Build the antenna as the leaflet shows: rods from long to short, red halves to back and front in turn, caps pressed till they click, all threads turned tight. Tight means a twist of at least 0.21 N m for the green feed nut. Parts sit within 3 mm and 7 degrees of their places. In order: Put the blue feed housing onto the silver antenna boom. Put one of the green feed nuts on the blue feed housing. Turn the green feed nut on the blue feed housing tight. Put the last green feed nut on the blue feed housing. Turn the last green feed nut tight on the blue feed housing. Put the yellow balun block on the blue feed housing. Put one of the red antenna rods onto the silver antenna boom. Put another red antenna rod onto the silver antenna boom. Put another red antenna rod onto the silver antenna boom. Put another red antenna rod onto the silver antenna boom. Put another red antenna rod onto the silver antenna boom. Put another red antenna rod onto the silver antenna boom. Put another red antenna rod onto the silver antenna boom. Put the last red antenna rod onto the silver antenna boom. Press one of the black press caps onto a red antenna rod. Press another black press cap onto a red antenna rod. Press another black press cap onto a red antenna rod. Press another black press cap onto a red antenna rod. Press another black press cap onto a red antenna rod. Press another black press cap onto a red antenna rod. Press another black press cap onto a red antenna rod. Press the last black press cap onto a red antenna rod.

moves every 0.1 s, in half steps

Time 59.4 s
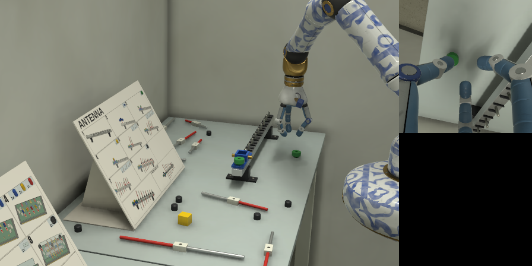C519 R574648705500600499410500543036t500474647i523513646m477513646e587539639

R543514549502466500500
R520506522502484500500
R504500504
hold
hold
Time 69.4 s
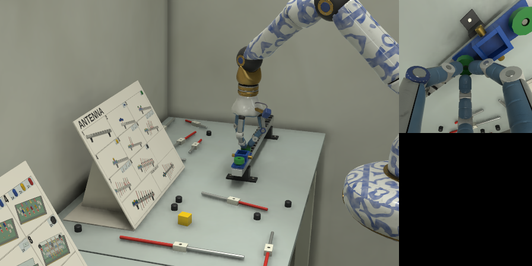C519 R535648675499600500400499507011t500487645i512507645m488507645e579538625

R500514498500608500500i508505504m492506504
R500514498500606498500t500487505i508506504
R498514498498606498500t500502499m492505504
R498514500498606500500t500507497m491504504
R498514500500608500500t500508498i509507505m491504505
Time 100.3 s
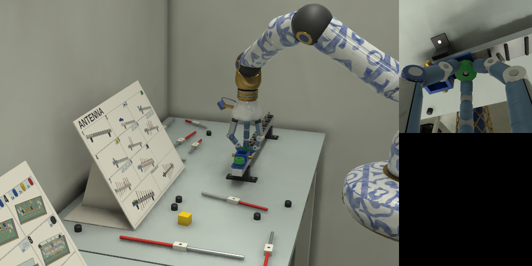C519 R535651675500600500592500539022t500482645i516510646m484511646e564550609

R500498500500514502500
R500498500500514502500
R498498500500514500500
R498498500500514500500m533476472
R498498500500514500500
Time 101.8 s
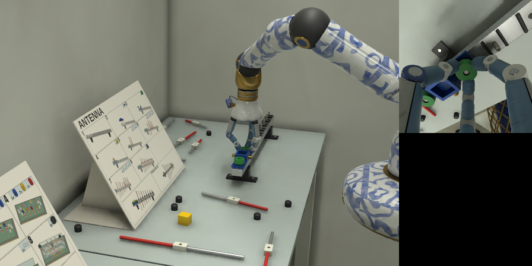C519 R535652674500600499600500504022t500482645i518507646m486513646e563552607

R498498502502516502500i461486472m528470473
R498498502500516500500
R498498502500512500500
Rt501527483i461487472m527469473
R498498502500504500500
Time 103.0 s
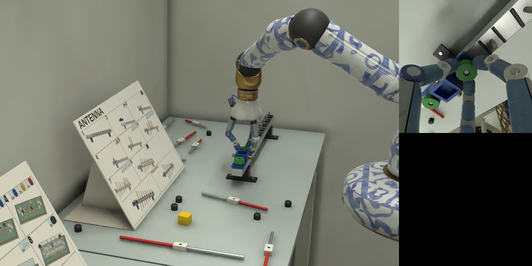C519 R535651675500600500600500493027t500480646i520509647m484516647e563552606

Rt500497500i502501499m498500499
Rt500496499i503502499m497500499
Rt500498500
hold
hold
R500500500500482500500m500500501
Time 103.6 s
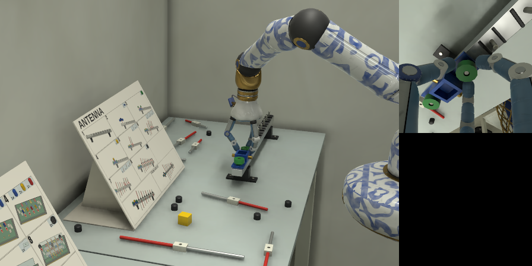C519 R535651675500600500600500493033t500477646i523510646m481516646e563552606

R500500500500454500500e504494506
R502498500500438500500t500499500m499499500
R502498500500434500500i499501501m498498500
R500500500500452500500t500498501i499502501m497498500
R500500500500478500500
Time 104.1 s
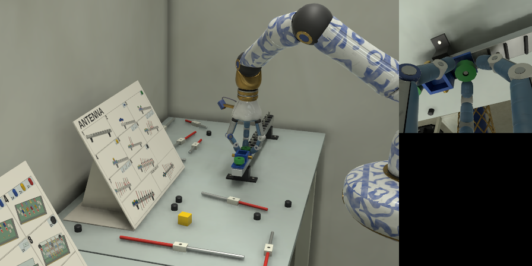C519 R535651675500600500592500540034t500476646i523512646m479514646e565549609

Rm498499500
Rm499499500
Rt500501500i499500500
Rt500506500i495498500m504497500
hold
Rt500506500i495497500m504498500
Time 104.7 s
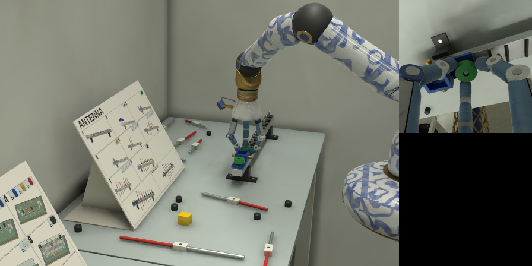C519 R535651675500600500591500542028t500479647i519511647m480511647e565549609

Rt500506500i495497500m504498500
Rt500502499i498499499m501499499
Rt500513493i484490490m516491491
Rt500524486i471483479m529483480
Rt500530481i465480471m535480472
Rt500528482i466481473m534480473
Rt500525485i469483477m531482477
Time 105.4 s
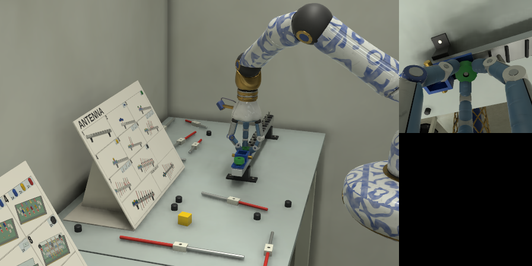C519 R535652675500600500591500542021t500483646i516509645m482510645e565549609

R502496500500510500500t500526484i468483476m533481476
R502496500500524500500t500527483i467482474m534480474
R500496500500534500500i466482474
R500496500500536500500t500525485i468485477m530480477
R500496500500536500500t500526484i465486475m530478476
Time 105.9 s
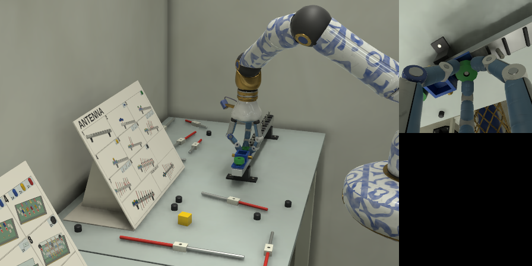C519 R535652675500600500597500524021t500483645i518506646m485512645e564551608

R500496500500538500500t500527483i463487473m530476474
R500496500500528500500i462489473m529474474
R500496502500514500500i461491473m527472475
hold
Ri459493473m526470474
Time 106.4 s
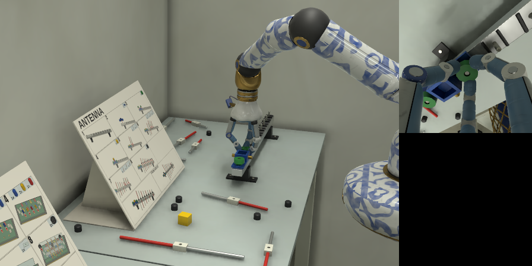C519 R535652675500600500600500502021t500484645i519504645m487515645e563552607

hold
Ri459494473m526469474
R500496500500504500500t501526484i459495473m526468473
R500496500500506500500
R502496500500506500500t501526484i458496473m524467473
R502496500500506500500
R500496500500508500500t501526484i458497473m524466473
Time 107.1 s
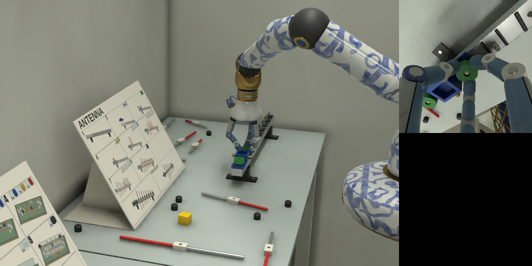C519 R535652675500600500600500499021t500483645i519504645m487514645e563552607

R500496500500508500500
R500496500500508500500t501526484i457498473m524465473
Rt501526484i457499473
R500496500500508500500t502526484m524464472
Rt502526484i457499473
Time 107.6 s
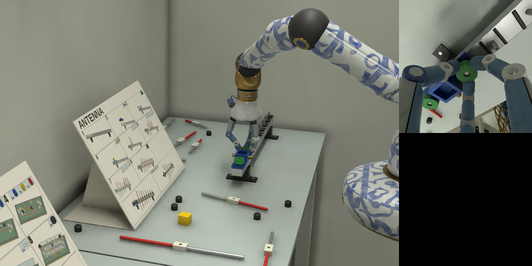C519 R535652675500600500600500495021t500483645i518505645m485514646e563552607

R500496500500508500500t502526484i457499472m524464471
Rt502526484i457500472
Rt502526484m524463471
Rt502526484i457500473
Rt502526484
Rt502525485i458499473m525465471
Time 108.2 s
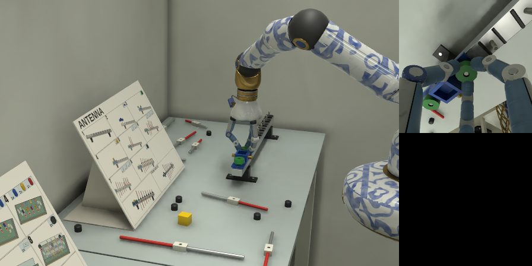C519 R535652675500600499600500493021t500484645i517506646m484513646e562552607

R500496498500498502500t501512494i476496488m517482488
R500496498500486502500t500499500i500500501m501500500e500498496
R500496498500482500500i501501500m499500500
R500498498502488500500t500499500i501501500m499500500
R502498500500492500500t500499500i501501499m498500500
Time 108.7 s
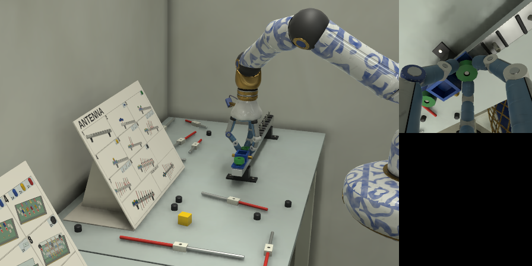C519 R535651675500600500600500503026t500481646i520507647m483515647e563552606

R502498500500494500500t500497499i502501499m498501499
R500476498500492500500t500496499i502502499m497501499
R498444496500486500500m498501500
R487428474500466500500t500497501i501503501m498499501
R471432445498440498500t500498501i501503501m498498501
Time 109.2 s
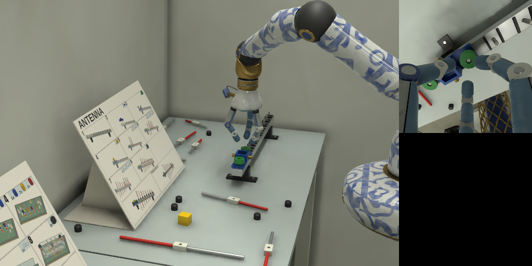C519 R534643674500600500599500515032t500477645i522509646m480515646e566546604

R454454417498422498500t500498502
R446486403498412498500t500498501i500502500m499499500
R444508399498408498500
R444516401498406498500
R446518403496406500500e497506472
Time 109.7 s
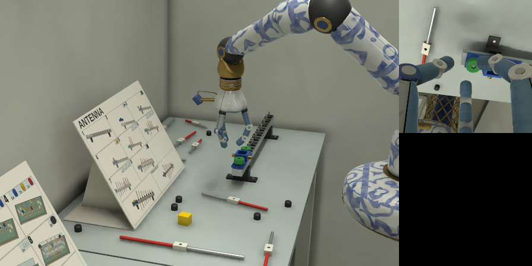C519 R519638648502600500552499585036t500474647i522513646m478513647e571541595

R448518405496406500500
R448520405496406500500
R448518405496408500500
R446518403494408500500
R444520401494408500500
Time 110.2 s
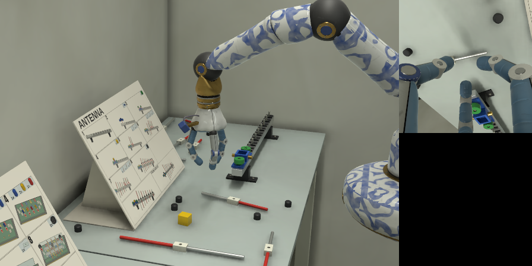C519 R505643621504600499467502594036t500474647i522513646m478513647e568544589

R444522401494410500500
R444520401494416500500
R450516411496430502500
R460514427496446502500
R475508455496466502500
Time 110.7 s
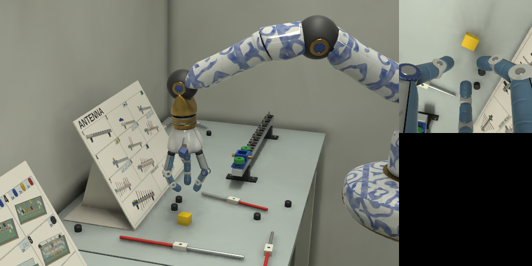C519 R491647598505600499415505553036t500474647i522513646m478513647e562554585

R490504482498486502500
hold
hold
R502504500i501501500m499500500
R502524502t500497500i503502500m497501500
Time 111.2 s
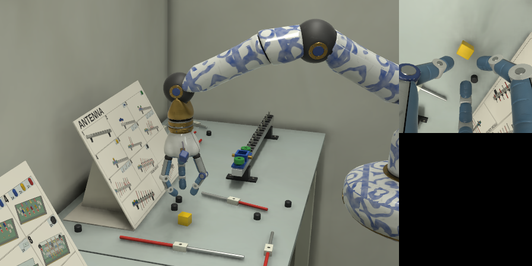C519 R489648594504600498410505543036t500474647i522513646m478513647e562555584

R502548502500502498500
R502560500
R502560500e488528492
R504548500
R502536500
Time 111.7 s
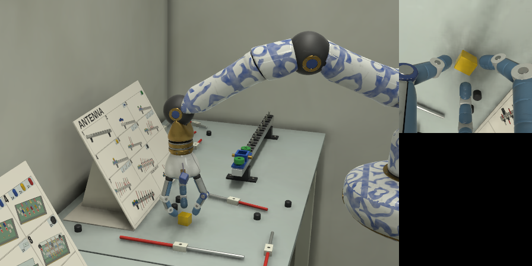C519 R490663594506600498411506544042t500471647i525514646m475514647e558562583

R500518500
hold
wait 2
R500500500
Rt500505500i496498500m504497500
hold
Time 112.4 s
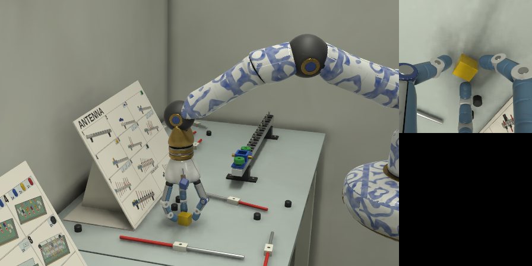C519 R490665594505600498411506544040t500472647i525514646m476514647e557563583

Rt500505500i496498500m504498500
Rt500505500i496498500m505498500
Rt500505500i496498500m505498500
Rt500505500i496498500m504497500
Rt500501500i496498500m501499500
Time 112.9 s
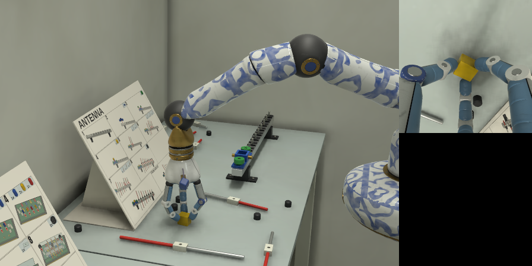C519 R490665594505600498411506544027t500480647i519511647m481511647e557563583

Rt500504498i496497498m505497497
Rt500508496i491494495m511494494
hold
R502482502500504502500m509495496
R502450506500512502500i491496496m509495496
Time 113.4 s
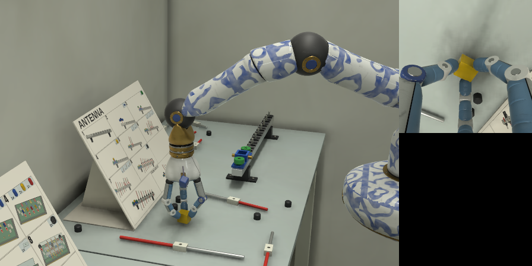C519 R490663595504600498412505546024t500481646i518510646m483510646e558562583

R511428524500524500500m510495496
R525422549500536500500t500507497i490496496
R542434575500546500500t500508496i490495495m511494495
R554454591502554500500i489495495m512494495
R558470599502558498500t500509496i488494494m513493494
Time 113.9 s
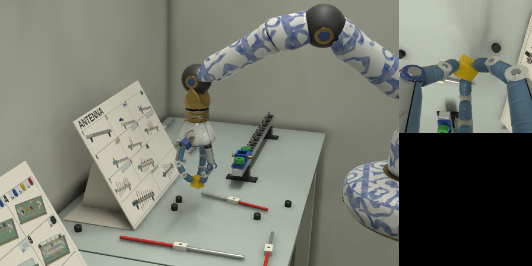C519 R500646612502600497437504577023t500482646i518510646m483510646e566547588

R560480601500560498500i487493494m514493493
R562484603500560500500e521474526
R562484603500560500500
R562484601500560498500
R560484601500558498500
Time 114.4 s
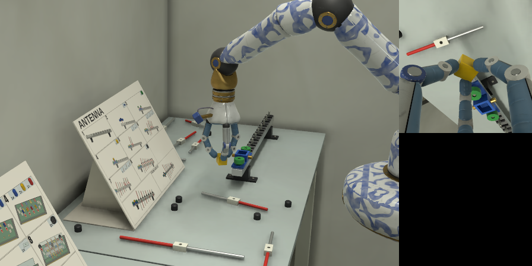C519 R517642640500600495488505599023t500482646i518510646m483510646e572539596

R560484601500554498500
R558484597500550498500
R552486587500542498500
R542490571500532500500
R527492547500522500500
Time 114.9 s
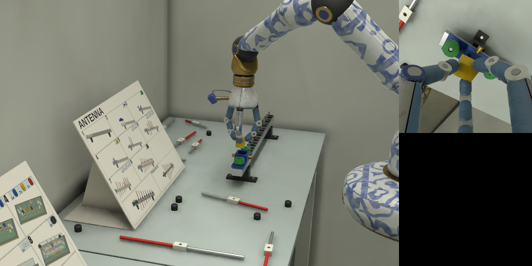C519 R530638661498600494525506597023t500482646i518510646m483510646e574537606

R512496520
hold
Ri487495494
hold
R502506498510500504500
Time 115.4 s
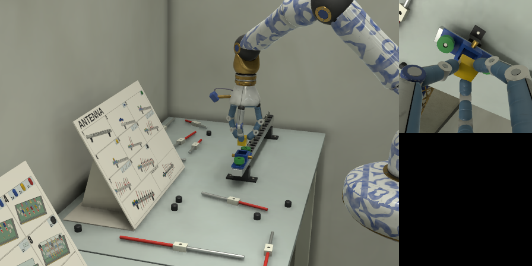C519 R531638664498600495529505595023t500482646i518510646m483510646e575537608

R504520496528502511500
R506524494534504517500
R504520494528502513500
R502516496518500508500
R500510498508500504500
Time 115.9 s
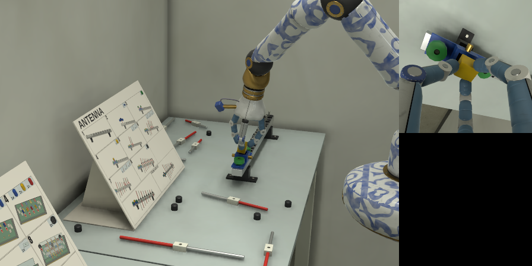C519 R532644663488598518531487594023t500482646i518510646m483510646e578533599

R502504496500500500500
R504502494492500496500
R502502496486500492500e486510510
R500502502482500490500
R498506506478500488500
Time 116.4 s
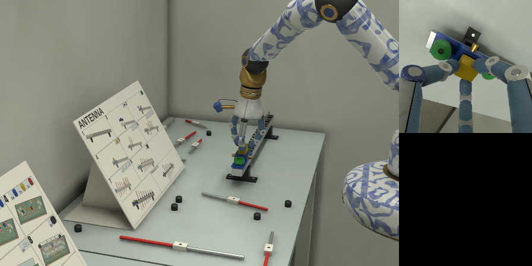C519 R532644662494600507531495595023t500482645i518511646m483510646e576535601

R496508510476500487500
R496512508482500490500t500508497i486494493
R498514506490500496500
R498510502
hold
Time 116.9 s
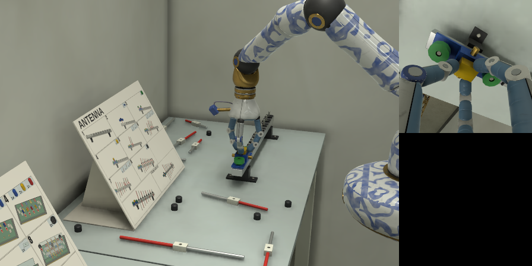C519 R532647664499600496531504595023t500482646i518511645m483510646e571541608

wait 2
Rt500506497i490496495m511495495
Rt500502500i496499499m504498499
Rt500499500i501500500m499500500
Rt500499500i501501500m499501500
Rt500498500i501501500m499501500
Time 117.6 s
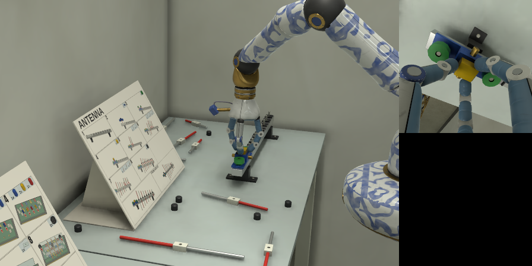C519 R532647664499600496531504595027t500480646i520511646m481511647e571541608

Rt500498500i502501500m499501500
Rt500494500i505503500m496503500
Rt500494500m496503500
Rt500495500m496502500
Ri501500501
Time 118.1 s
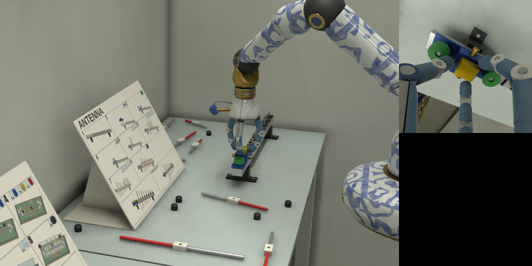C519 R532647664499600496531504595039t500473646i524514646m477514647e571541608

R500494500
R500464498500490500500t500499500
R496436486500478500500
R479440448502452502500
R462462409502426502500
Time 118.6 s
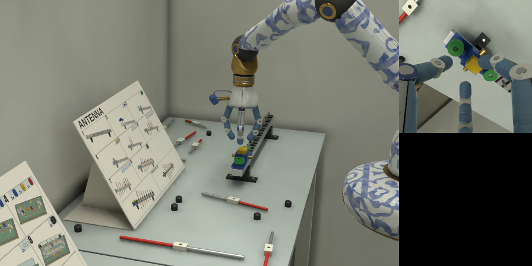C519 R528636656499600497505503600040t500472646i524514647m476514647e576536605

R454488387502410502500
R452508383500402502500
R454516387500402502500e499502466
R456518389500402502500
R458520391500402502500
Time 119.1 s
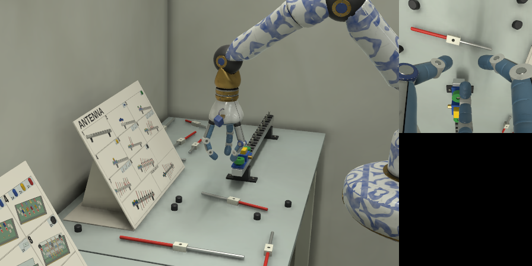C519 R515639625500600498424501565040t500472646i524514647m476514647e578533595

R458520395500402502500
R456518395500400502500
R456518395500402502500
R456518393500402502500
R456520391500400502500
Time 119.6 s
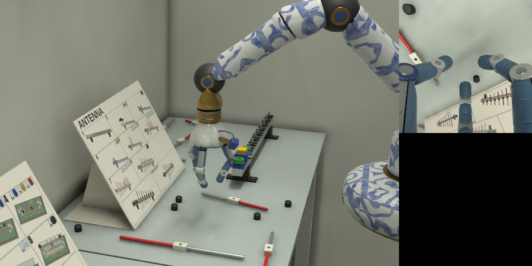C519 R503644596500600499403500476040t500472646i524514647m476514647e573538589

R456520389500400502500
R454520387500402500500
R454520385500406500500e465554463
R456522389500414502500e467558461
R462518407498430502500e473556467
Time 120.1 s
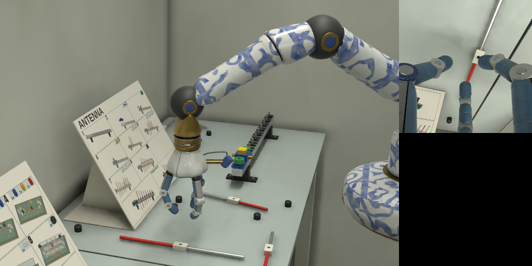C519 R491650566501600500455501410040t500472646i524514647m476514647e564552580

R470512429498450500500e479548474
R485506460500474502500e488526486
R496502486500492502500e498506496
R500500500
hold
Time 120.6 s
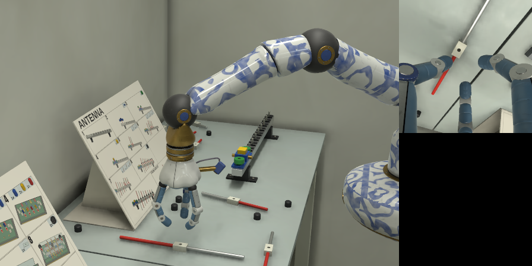C519 R488651559500600500472500404040t500472646i524514647m476514647e561559577

hold
hold
Rt500494500i497499501m503498501
hold
Ri497498501
Ri496497500m504498500
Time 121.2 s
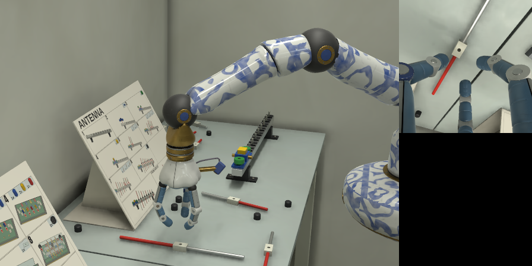C519 R487651559500600500471500404040t500466646i521512648m478512648e561559577

Ri495497499m505498499
Ri495497499m505497499
Ri496498499m504498499
hold
hold
R498536502m501499500
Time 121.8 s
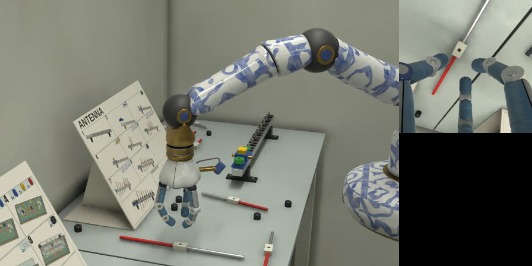C519 R487651559500600500471500404031t500466646i516509647m484509647e561559577

R496570504
R494574504
R498558502
R502538500
R500520500
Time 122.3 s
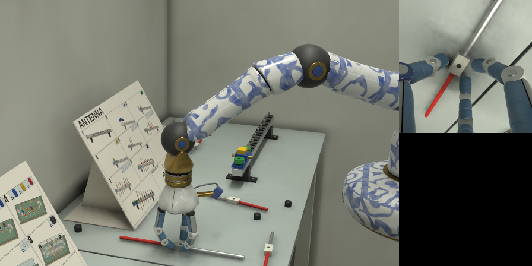C519 R487666559501600500471500404030t500466646i516509647m485509647e557568577

hold
hold
R502500500
hold
Rt500502500i497498500m503499500
